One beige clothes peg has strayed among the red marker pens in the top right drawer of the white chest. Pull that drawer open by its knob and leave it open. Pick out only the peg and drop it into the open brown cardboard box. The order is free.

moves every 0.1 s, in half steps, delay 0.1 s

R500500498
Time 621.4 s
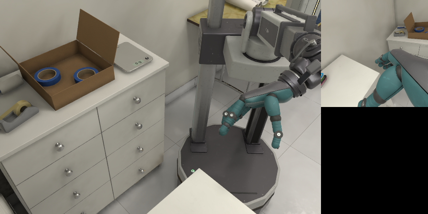C543 R548622359473561425411514543093t515490622i521603619m504605623r487605619l472601598e590600409

Rm500499500
Ri498500500m500485501r500493502l500498501
Ri496500500m500461494r500464501l501481507
Ri495500500m501442477r501441485l504457503
Rm502447465r503437465l509439482
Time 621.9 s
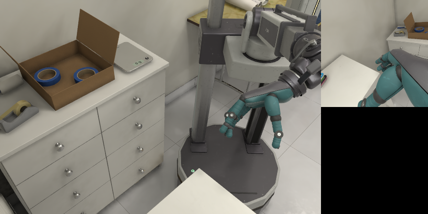C543 R548622359473561425411514543081t515490622i518603619m504568618r487573621l473583605e590600409

Rm502468470r505459461l509450468
Ri499500500r503483471
Rm501497493r501497490l503492483
Rr500499493l502498494
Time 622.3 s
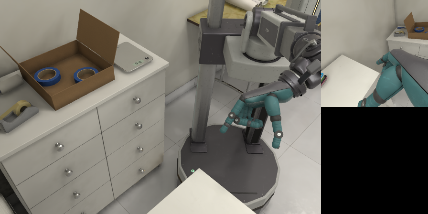C543 R548622359473561425411514543065t515490622i516603619m506537588r491532582l481533574e590600409

R495506505504496499500t500504500i500497501l501499497
R489514514507492496500t500508500i500494502
R481526528513486495500t500510500i499491503
R474538542521480494500t500505501i500495501m500499499l501500499
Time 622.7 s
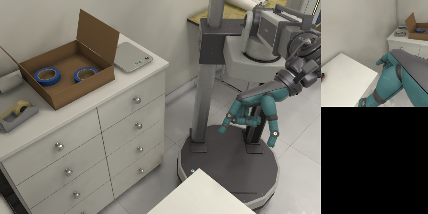C543 R546625363478565427409513539055t515497622i516598620m506537587r491532579l482532571e587601413

R467546551527474493500t500517501i500484503m500498496r500499496l501499497
R466552554529472492500t500502500i500499500m499500500r500500499l501500500
R466554556531472492500t500505500i500494501m500500501
R466554556531472492500t500494499i500506499m500501502r500500501l500501502
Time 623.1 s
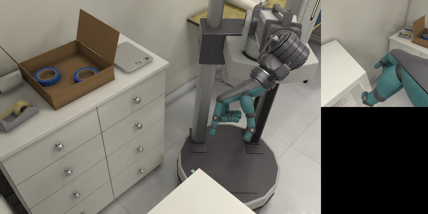C543 R540636374495579439403512523043t515505623i515591622m506536586r491531577l482532569e577604423

R464554556531472494500
R464556556531472494500
R466556556531472492500
R466554554531472492500
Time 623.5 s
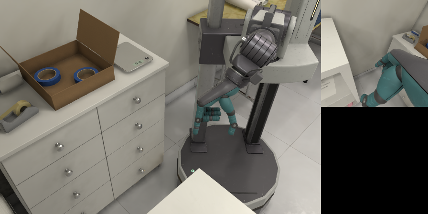C543 R534648387511591459401514505049t515501622i516594621m506536586r491531578l482532570e565609431

R466554554531472494500
R466556556531472492500
R466556556531470492500
R466556556529470492500
